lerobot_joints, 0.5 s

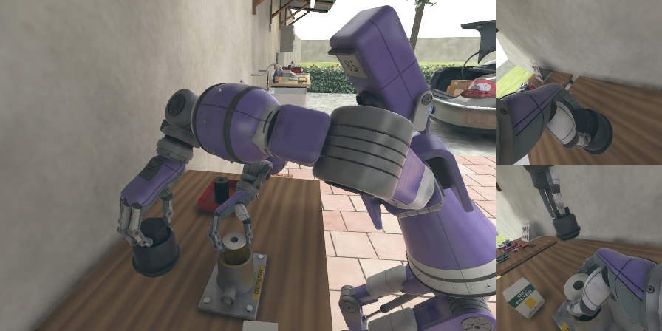R joints 115 1 -93 86 -103 28 -106, 430 306 989, -44 62 -65, 82 58 0, 48, tips 15 13 124, 21 74 125, 4 77 125, -13 76 121. L joints 0 127 34 90 84 -89 91, 523 456 1125, 0 0 -100, -32 -95 0, 42, tips 15 -18 124, 21 -75 125, 4 -76 125, -13 -70 122. Torso joints 388. Base. Camera 211 748 1428, 34 -84 -42, -93 -37 -1
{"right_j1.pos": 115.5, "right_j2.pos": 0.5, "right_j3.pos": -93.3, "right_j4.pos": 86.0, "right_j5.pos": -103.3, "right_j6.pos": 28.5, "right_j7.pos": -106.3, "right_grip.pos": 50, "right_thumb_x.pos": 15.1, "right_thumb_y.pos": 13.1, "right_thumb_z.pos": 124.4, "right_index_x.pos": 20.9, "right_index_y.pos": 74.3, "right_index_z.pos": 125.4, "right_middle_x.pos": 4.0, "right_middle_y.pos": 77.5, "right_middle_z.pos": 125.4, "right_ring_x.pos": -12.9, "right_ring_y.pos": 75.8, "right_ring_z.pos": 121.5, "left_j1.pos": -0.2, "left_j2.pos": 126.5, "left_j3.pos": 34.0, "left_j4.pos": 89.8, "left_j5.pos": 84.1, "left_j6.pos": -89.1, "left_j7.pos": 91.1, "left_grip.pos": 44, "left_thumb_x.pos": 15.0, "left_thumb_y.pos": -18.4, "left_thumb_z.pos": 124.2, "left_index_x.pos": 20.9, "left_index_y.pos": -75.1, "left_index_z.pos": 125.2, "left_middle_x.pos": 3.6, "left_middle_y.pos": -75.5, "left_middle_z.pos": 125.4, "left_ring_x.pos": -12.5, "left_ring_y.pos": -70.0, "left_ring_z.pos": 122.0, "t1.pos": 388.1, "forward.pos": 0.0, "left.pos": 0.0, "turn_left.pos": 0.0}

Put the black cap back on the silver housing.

{"right_j1.pos": 115.4, "right_j2.pos": 0.5, "right_j3.pos": -93.2, "right_j4.pos": 85.5, "right_j5.pos": -101.3, "right_j6.pos": 28.4, "right_j7.pos": -108.8, "right_grip.pos": 52, "right_thumb_x.pos": 15.1, "right_thumb_y.pos": 12.0, "right_thumb_z.pos": 124.4, "right_index_x.pos": 20.9, "right_index_y.pos": 75.4, "right_index_z.pos": 125.4, "right_middle_x.pos": 4.0, "right_middle_y.pos": 78.5, "right_middle_z.pos": 125.4, "right_ring_x.pos": -12.7, "right_ring_y.pos": 76.9, "right_ring_z.pos": 121.6, "left_j1.pos": -0.2, "left_j2.pos": 126.5, "left_j3.pos": 34.0, "left_j4.pos": 89.8, "left_j5.pos": 84.1, "left_j6.pos": -89.1, "left_j7.pos": 91.1, "left_grip.pos": 28, "left_thumb_x.pos": 16.2, "left_thumb_y.pos": -40.3, "left_thumb_z.pos": 119.2, "left_index_x.pos": 19.9, "left_index_y.pos": -60.2, "left_index_z.pos": 122.2, "left_middle_x.pos": 4.5, "left_middle_y.pos": -68.0, "left_middle_z.pos": 123.7, "left_ring_x.pos": -12.5, "left_ring_y.pos": -70.0, "left_ring_z.pos": 122.0, "t1.pos": 388.1, "forward.pos": 0.0, "left.pos": 0.0, "turn_left.pos": 0.0}
